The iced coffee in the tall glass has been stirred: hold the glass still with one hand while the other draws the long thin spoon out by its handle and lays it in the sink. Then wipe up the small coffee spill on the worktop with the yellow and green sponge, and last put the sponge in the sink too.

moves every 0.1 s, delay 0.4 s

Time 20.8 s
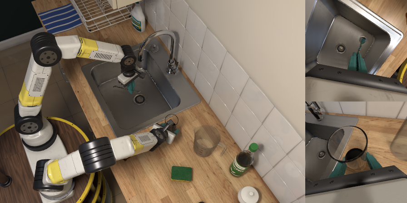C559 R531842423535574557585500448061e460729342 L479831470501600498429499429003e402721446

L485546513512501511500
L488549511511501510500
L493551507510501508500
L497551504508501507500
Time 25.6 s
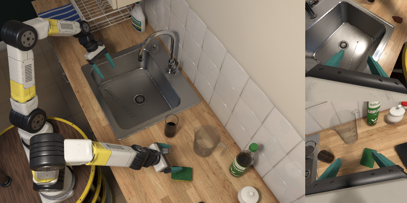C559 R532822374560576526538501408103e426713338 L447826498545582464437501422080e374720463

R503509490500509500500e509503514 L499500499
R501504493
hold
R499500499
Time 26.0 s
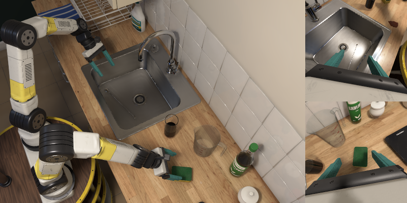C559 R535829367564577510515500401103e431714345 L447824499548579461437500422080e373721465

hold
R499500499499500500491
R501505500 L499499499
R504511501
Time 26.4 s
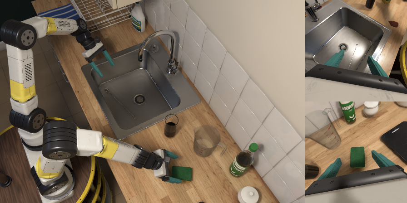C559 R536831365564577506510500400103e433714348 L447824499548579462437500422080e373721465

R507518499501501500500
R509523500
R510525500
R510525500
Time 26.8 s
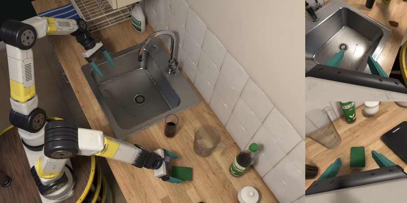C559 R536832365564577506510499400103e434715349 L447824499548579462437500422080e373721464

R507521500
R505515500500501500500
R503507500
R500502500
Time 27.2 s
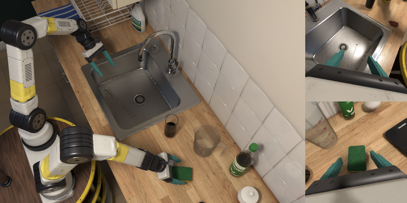C559 R541843365564577506509500400094e445720347 L447824499548579462437500422080e373721464

hold
R499499499500500499460
R499500499500500499460
R500500499500500500460
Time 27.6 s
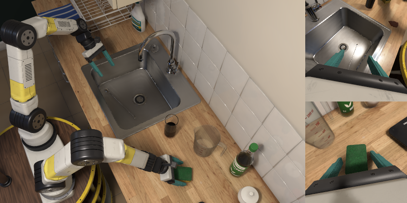C559 R543849366564577505508500400094e452724346 L447824499548579462437500422080e373721464

hold
R499499499500500500465
hold
hold
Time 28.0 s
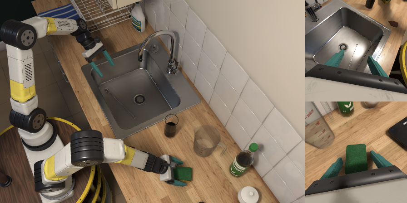C559 R543849366564576505508500400094e453724346 L447824499548579462437500422080e373721464

hold
hold
hold
hold
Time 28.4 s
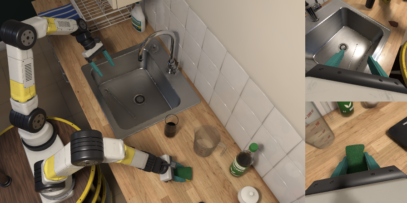C559 R543849365564576505508500400049e452724346 L447824499548579462437500422080e373721464

hold
R497494500
R493486502500502500500
R484478505500506500500
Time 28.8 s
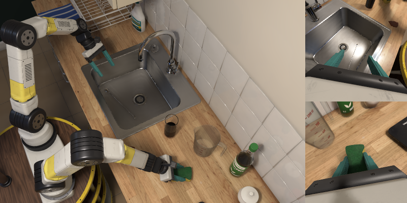C559 R543849365564577505508500400049e452724346 L447824499548579462437500422080e373721464

R475475508500510500500
R467485511500514500500e473487520
R461497513500516500500e483493516
R459504512500517500500e489496517
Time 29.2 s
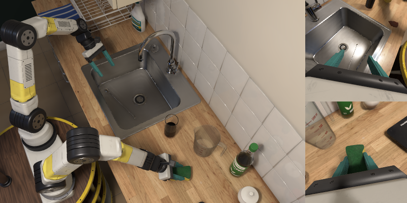C559 R542846366564577504507500400048e449722347 L447824499548579462437500422080e373721464

R459504512500517500500
R458504512499518501500
R458505512499518501500
R458505512500517500500
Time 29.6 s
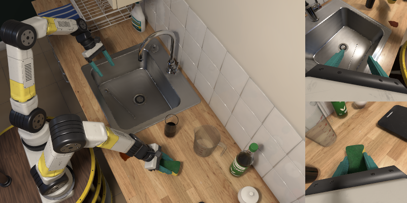C559 R526840372564576490484501401048e438716355 L447824499548579462437500422080e373721464

R458505512500517500500
R460504512500517501500e495503525
R463504512500515501500e496504524
R472503509499512500500
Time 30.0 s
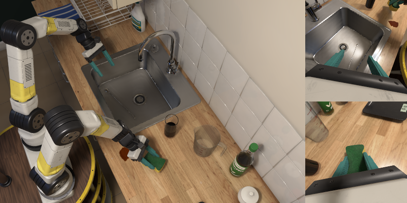C559 R510842377560577476462500407048e434715362 L447824499548579462437500422080e373721464

R482502504499508500500
R491501501
hold
hold
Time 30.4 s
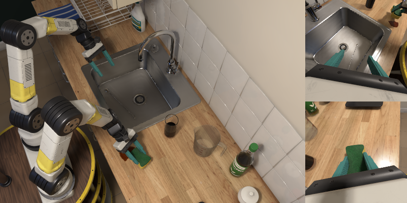C559 R491844383551577461439500420048e431716371 L447824499548579462437500422080e373721464

hold
hold
hold
R501500498
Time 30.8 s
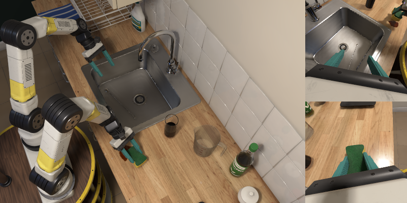C559 R488844384549576458436500424048e431717374 L447824499548579462437500422080e373721464

hold
hold
hold
R497506500
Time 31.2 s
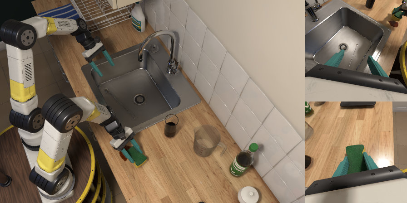C559 R488844384549576458436500423048e431717374 L447824499548579461437500422080e373721464

R493513501
R486514503
R480511505
R475506506
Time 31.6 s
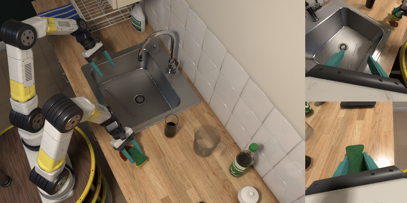C559 R489844384549576458436500424048e431717374 L447824499548579461437500422080e373721464

R471503508
R470501508
R471501508
R474501510501501501500
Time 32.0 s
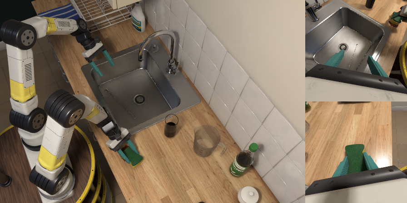C559 R482850386550576458436500424049e431719379 L447824499548579462437500422080e373721464

R479501514
R493501517
R507501517
R519501508
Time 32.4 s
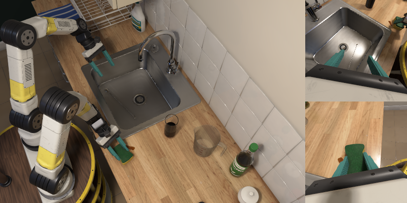C559 R470850390550576458436500423049e427718382 L447824499548579461437500422080e373721464

R526501497
R529501491
R530500490
R530500490
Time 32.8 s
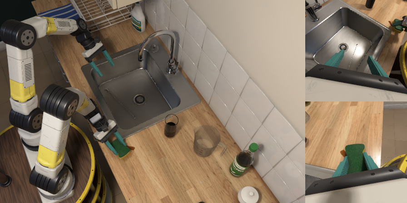C559 R468850396549576458435500424049e426719386 L446824499548579462437500422080e373721464

R528496492
R518481501
R507466513
R500465529
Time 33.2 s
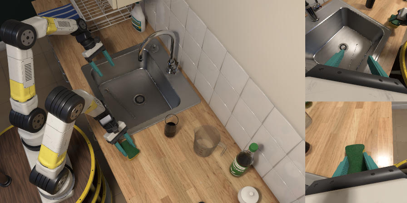C559 R481850394549577458435500424049e431720384 L447824499548579462437500422080e373721464

R499473542
R499480547
R499483546
R499487535
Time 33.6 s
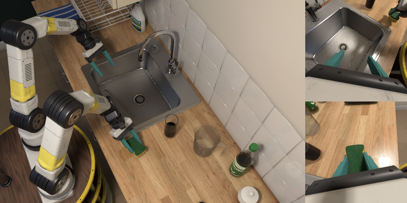C559 R487840397549577459435500424048e431718378 L447824499548579461437500422080e373721464

R499492521
R500496509
hold
hold
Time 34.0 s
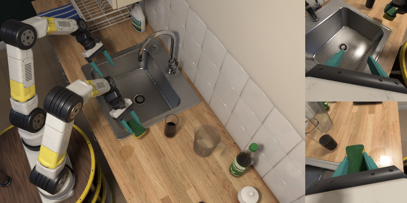C559 R487832418549577458435500424048e429720384 L447824499548579462437500422080e373721464

hold
R502501506500497500500
R506504515500495500500
R511507528500491500500
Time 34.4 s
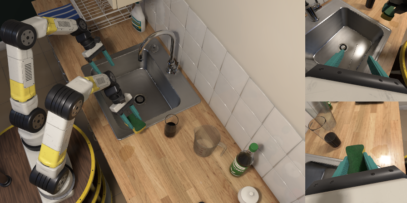C559 R487830422549577458435500424048e430721387 L447824499548579462437500422080e373721464

R516510539500488500500
R517512545500486500500
R518513547501485499500
R518515546501485499500
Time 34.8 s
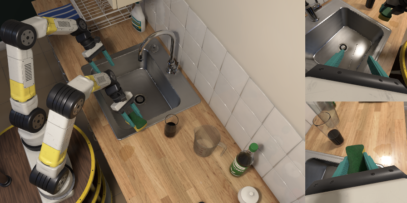C559 R489832427551577461439500420048e430722389 L447824499548579462437500422080e373721464

R517519545501485500500
R516527540501486500500
R514535533501488500500
R511542523501491499500
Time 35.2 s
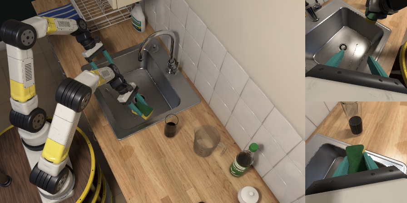C559 R497837447558576472457500410048e434729399 L447824499548579462437500422080e373721464

R508547513501493499500
R505550506501495500500
R503550501501497500500
R502549498500498500500
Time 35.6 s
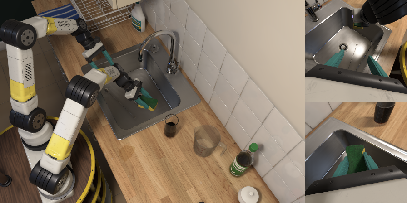C559 R503851464562577483475499403048e439740410 L447824499548579462437500422080e373721464

R502545498500498500500
R502536499
R500527499
R499520499501499500500
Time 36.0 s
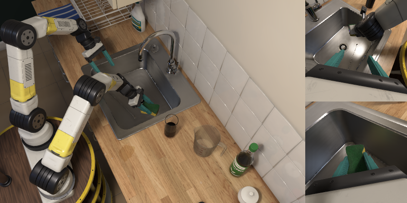C559 R506870467563577487480500402048e442753420 L447824499548579462437500422080e373721464

R499515499
R499508499
hold
hold
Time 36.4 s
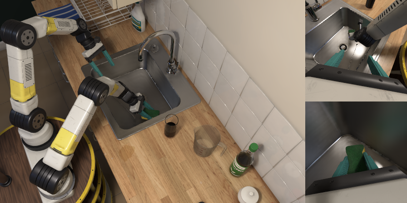C559 R506888467563577488482500402048e444764426 L447824499548579462437500422080e373721464

R500500498500500500540
hold
hold
hold
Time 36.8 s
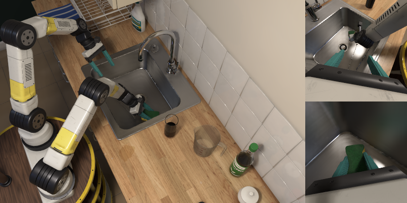C559 R506891467563577489482500402048e444767428 L447824499548579462437500422080e373721464

hold
hold
R499497499
R498491500
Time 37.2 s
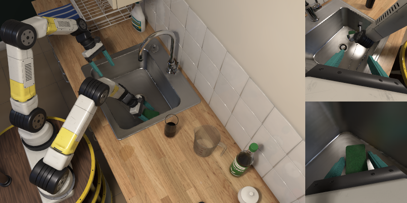C559 R506892467563577488482500402088e444767428 L447824499548579461437500422080e373721464

R496482500
R493467499
R490454499
R489448498
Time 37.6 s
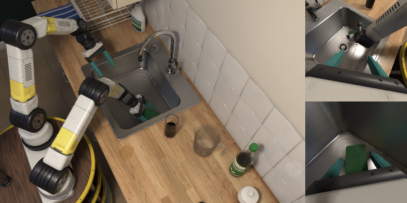C559 R506891467563577488482500402088e444767428 L447824499548579461437500422080e373721464

R489447495
R489447493
R489448492
R489449492
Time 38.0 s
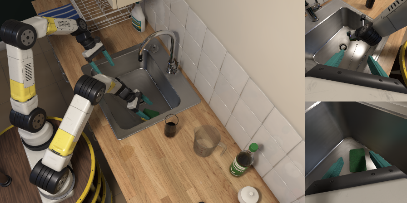C559 R503878467563577489482500402088e442756423 L447824499548579461437500422080e373721464

R489452492
R493463494
R495477496
R498489497
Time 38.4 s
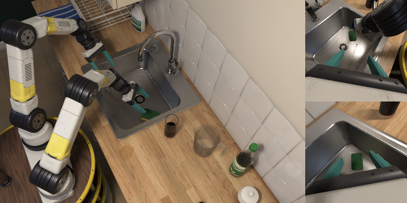C559 R498852464563577489483500402088e437741412 L447824499548579461437500422080e373721464

hold
hold
hold
hold
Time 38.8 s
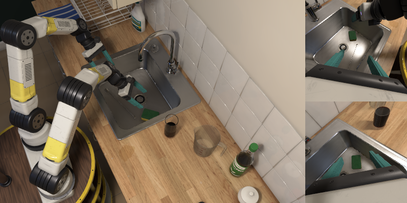C559 R495839463563577489482500402088e434732403 L447824499548579461437500422080e373721464

hold
hold
hold
hold
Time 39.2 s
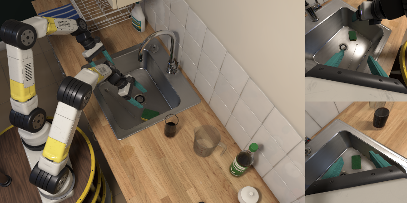C559 R495838462563577488482500402088e434732403 L447824499548579461437500422080e373721464

hold
hold
hold
hold
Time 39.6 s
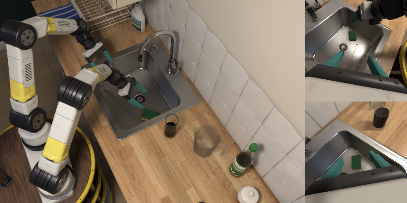C559 R495838462563577488482500402088e434732403 L447824499548579461437500422080e373721464

hold
hold
hold
hold
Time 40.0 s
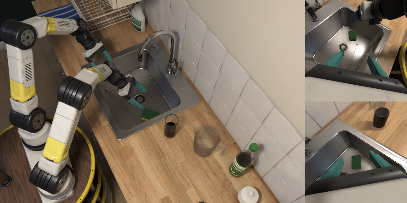C559 R495838462563577488482500402088e434732403 L447824499548579461437500422080e373721464

hold
hold
